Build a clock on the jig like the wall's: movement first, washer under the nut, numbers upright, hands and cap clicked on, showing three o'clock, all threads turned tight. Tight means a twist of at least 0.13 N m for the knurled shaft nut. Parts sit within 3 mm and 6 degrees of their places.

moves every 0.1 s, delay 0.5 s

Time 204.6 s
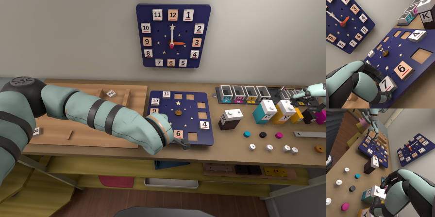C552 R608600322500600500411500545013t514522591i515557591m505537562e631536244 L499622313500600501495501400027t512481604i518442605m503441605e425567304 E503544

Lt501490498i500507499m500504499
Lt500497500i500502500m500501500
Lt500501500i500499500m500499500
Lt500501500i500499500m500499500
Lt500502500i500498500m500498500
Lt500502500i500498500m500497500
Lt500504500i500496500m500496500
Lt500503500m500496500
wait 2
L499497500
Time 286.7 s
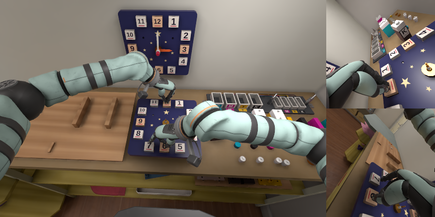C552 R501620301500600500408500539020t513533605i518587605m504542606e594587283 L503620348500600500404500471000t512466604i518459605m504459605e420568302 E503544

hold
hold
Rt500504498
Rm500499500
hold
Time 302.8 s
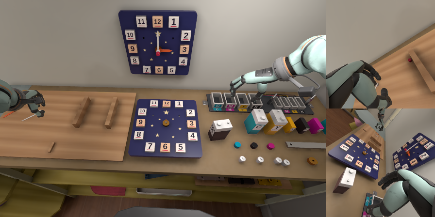C552 R567598333500600500410500543050t512508604i518571605m503571605e625562262 L391613332501600500541499409013t514479590i514443591m505464563e369539249 E503544

R524499492499501499500 L463500511500481501500e504512515
R522498493 L463501511500482501500e505514517
R520498493 L464503511500482501500e507514520
R518499493500500500500 L464506511500481501500e509519522
R517500494 L465510511501481501500e511523524
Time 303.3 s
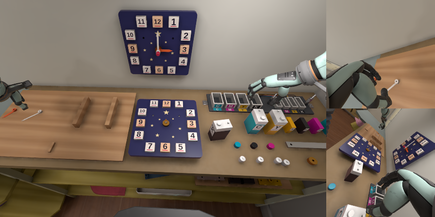C552 R580597329499600500410499544050t512508604i518571605m503571605e630559253 L370613339501600500571500430013t514479590i514443591m505464563e370543253 E503544

R515501495 L470517509501481501500e515523528
R511501496 L476522507500482501500e519524529
R506505497 L486524504500487501500
R502508498 L495524501500492501500
R501504498 L500514500
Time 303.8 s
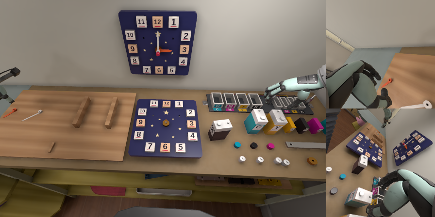C552 R592597325500600500411500545050t512508604i518571605m503571605e632556247 L350615345501600499591499459013t514479590i514443591m505464563e373551263 E503544

hold
hold
hold
R500499499
hold
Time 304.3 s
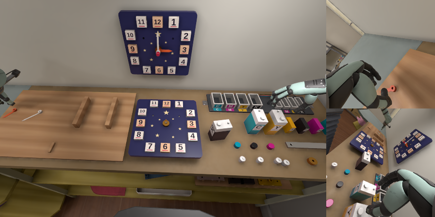C552 R597600324500600500411500545050t512508604i518571605m503571605e633556244 L339627348501600500599499486013t514479590i514443591m505464563e380562275 E503544

hold
L500498500
hold
hold
hold
L500509499
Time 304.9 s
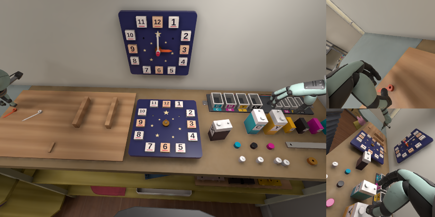C552 R597601324500600500411500545050t512508604i518571605m503571605e633556244 L339629349500600500599500486013t514479590i514443591m505464563e381563275 E503544

L499519499
L499519498
L500514499
L500507499
hold
hold
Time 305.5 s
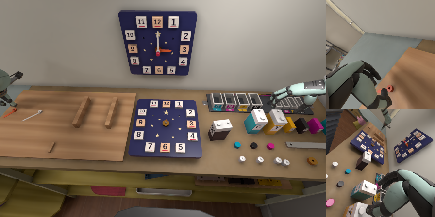C551 R597601324500600500411500545050t512508604i518571605m503571605e633556244 L339630349500600500599500486013t514479590i514443591m505464563e382564276 E503544

hold
hold
L500498498
hold
hold
hold
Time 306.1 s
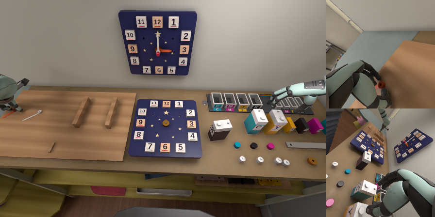C552 R597601324500600500411500545050t512508604i518571605m503571605e633556244 L338637349500600500599500486013t514479590i514443591m505464563e384569278 E503544

Lt501495500i501505500
hold
Li500505500
Li500505500
Li500505500
Lt500499500i501505500
Lt500502500i500501500
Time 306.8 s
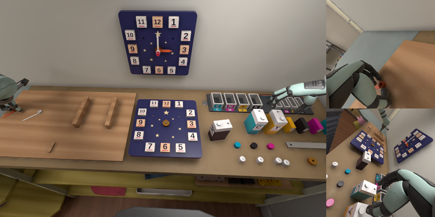C552 R597601324500600500411500545050t512508604i518571605m503571605e633556244 L338637349500600500599500486011t514477590i515445591m505464563e384569278 E503544

Lt500499499i500502499m500500498
Lt500497498i500502498m500500497
Lt500495498i500504498
L501492498500502500500m500500497
L502481498500505500500m500500497
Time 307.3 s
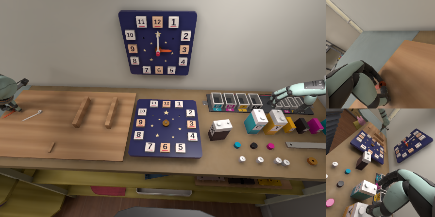C552 R597601324500600500411500545050t512508604i518571605m503571605e633556244 L338637349500600500599500486005t515474591i515451592m505464563e384569278 E503544

L504473498501510500500
L506471498501516500500i501504498m500500497
L510472497500519499500
L515474496500519499500
L519478496500519500500m500499498
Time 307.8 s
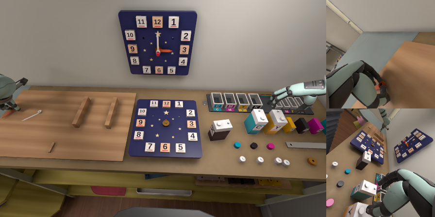C552 R597601324500600500411500545050t512508604i518571605m503571605e633556244 L338635349500600500599500484004t515474590i515451592m505464559e383568277 E503544

L523482496500519500500
L525485496500519499500
L527488496500519499500
L528491495500519499500
L528493495500519499500
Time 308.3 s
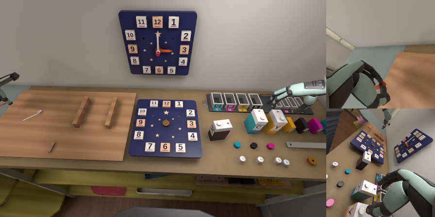C551 R597601324500600500411500545050t512508604i518571605m503571605e633556244 L344621348499600500589501455004t515473590i515451592m505464556e374557266 E503544

L528495495500520500500
L528497495500520500500
L529497495500519499500
L529498495500519499500
L528499495500519499500
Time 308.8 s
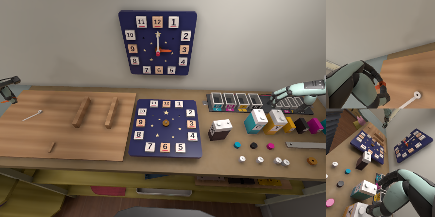C551 R597601324500600500411500545050t512508604i518571605m503571605e633556245 L358615346500600501567501426004t515473590i516451592m505463554e370549257 E503544

L528498495500519500500
L528498495500519500500
L528499495500519499500
L529499495500519499500
L529499494500519500500
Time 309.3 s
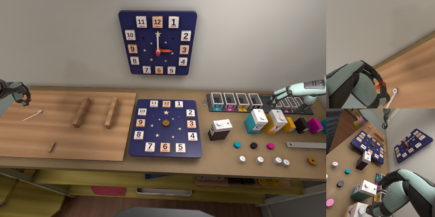C551 R597601324500600500411500545050t512508604i518571605m503571605e633556245 L374614344500600501536501407004t515473590i516451592m505463554e369545253 E503544

L528498494500519500500
L528498495499519499500e502500506
L528499495499519499500t501497499
L529499495500519500500
L528499495500519500500
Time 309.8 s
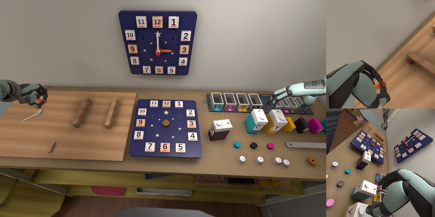C551 R597601324500600500411500545050t512508604i518571605m503571605e633556245 L389614341500600501500501400004t515473590i516451592m505463554e369543252 E503544

L528498495500519500500
L522498496500515499500
L510498497500507499500
L502499498
hold
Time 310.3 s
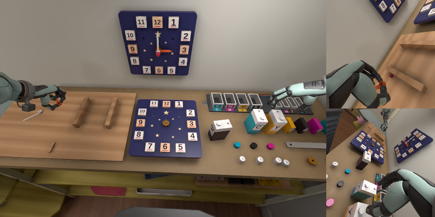C551 R597601324500600500411500545050t512508604i518571605m503571605e633556245 L405614339500600500464500407004t515473590i516451592m505463554e369544254 E503544

hold
hold
hold
hold
L499499500
hold
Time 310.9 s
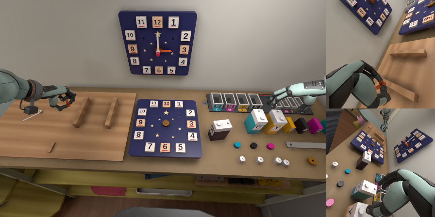C551 R597601324500600500411500545050t512508604i518571605m503571605e633556245 L412614338500600500449500414004t515473590i516451592m505463554e370546256 E503544

L500499499
hold
L502498498500502500500
L512498497500508500500
L523499496501515500500
L528499495501519500500
L529498495500520500500
L528498495500519500500
L528499494500519500500
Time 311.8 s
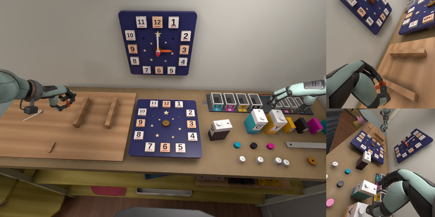C551 R597601324500600500411500545050t512508604i518571605m503571605e633556245 L412614338500600500448500415004t515473590i516451592m505463554e370546256 E503544

L528498494500519500500
L528498495500519500500
L528499495500519500500
L528499495500519500500
L528499495500519499500
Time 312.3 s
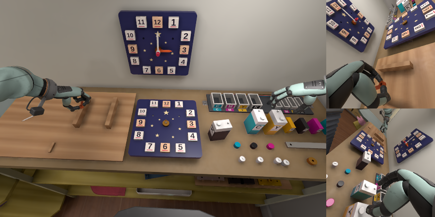C551 R597601324500600500411500545050t512508604i518571605m503571605e633556245 L427615336500600501423500437004t515473590i516451592m505463554e372552262 E503544

L528498495500519499500
L528498495500519500500
L528499495500519500500
L528499495500519500500e520506523
L528498495500519500500
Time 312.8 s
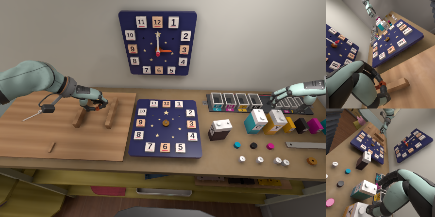C551 R597601324500600500411500545050t512508604i518571605m503571605e633556245 L442615334500600501405500469004t515473590i516451592m505463554e377558271 E503544

L528498494500519500500
L528499494500518500500
L528499495500518500500
L528498495500519500500
L527498495500519500500
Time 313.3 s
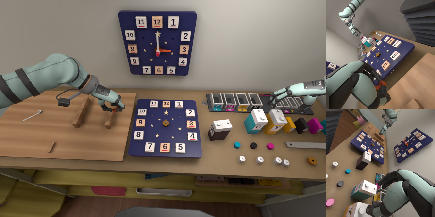C552 R597601324500600500411500545050t512508604i518571605m503571605e633556244 L458614331500600500400500505004t515473590i516451592m505463554e386564282 E503544

L527498495501519500500
L528498495501519500500
L528499494500519500500
L527499494500518500500
L527498495500518500500
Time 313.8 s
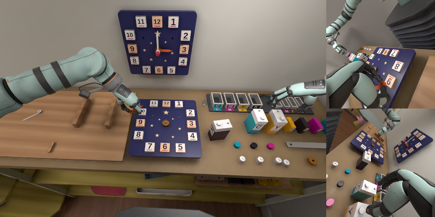C552 R597601324500600500411500545050t512508604i518571605m503571605e633556244 L474614329500600500409500540004t515473590i516451592m505463554e399567293 E503544

L527498495500519500500
L526499495501519500500
L521504496501514499500
L513509497500509499500
L505506497500505500500
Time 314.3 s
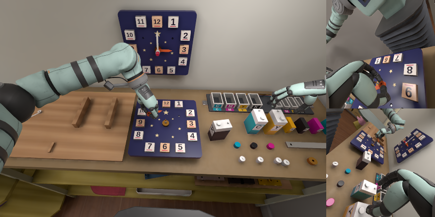C552 R597601323500600500411500545050t512508604i518571605m503571605e633556244 L489614326500600500429500570004t515473590i516451592m505463554e417568301 E503544

L501501498
hold
hold
hold
hold
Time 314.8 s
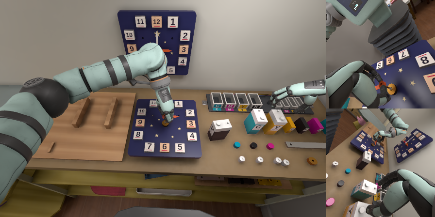C552 R597601323500600500411500545050t512508604i518571605m503571605e632556244 L502617325500600500452500588004t515473590i516451592m505463554e434569305 E503544

L498498499
hold
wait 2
L499501499498502498500
L499503499497503497500
L499503499498502498500
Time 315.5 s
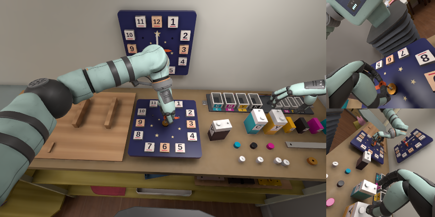C552 R597601323500600500411500545050t512508604i518571605m503571605e633556244 L502617324500600500454500589004t515473590i516451592m505463554e435569305 E503544

hold
L499500498
L499501498
L499500499
hold
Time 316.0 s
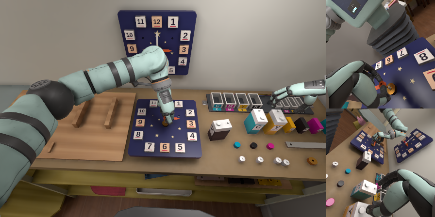C552 R597601323500600500411500545050t512508604i518571605m503571605e633556244 L502618324503600497456504590004t515473590i516451592m505463554e435570305 E503544

hold
hold
L499501499
L499504499
L499505499
L499504499
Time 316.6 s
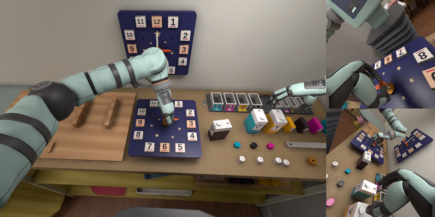C552 R597601323500600500411500545050t512508604i518571605m503571605e633556244 L502619324503600497456504590004t515473590i516451592m505463554e436571305 E503544

L499503499
L499503499
hold
hold
hold
L499500498500501500500
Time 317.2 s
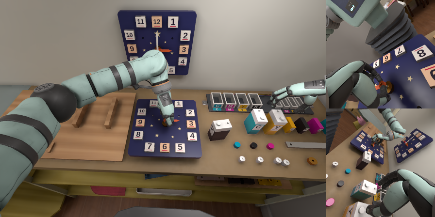C552 R597601323500600500411500545050t512508604i518571605m503571605e633556244 L502622324503600497456504590004t515473590i516451592m505463554e436572304 E503544

L499500499501501500500
L499500499
hold
hold
hold
Lt500499500i500502499
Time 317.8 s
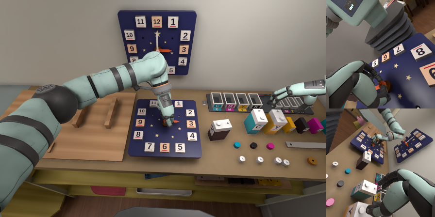C552 R597601323500600500411500545050t512508604i518571605m503571605e633556244 L502623324503600497457504590004t515473590i516451592m505463554e437573304 E503544

Lt499500500i500501500
Lt500501500i500499500
Lt500502500i500498500
Lt500503500i500497500
Lt500503500i500497499
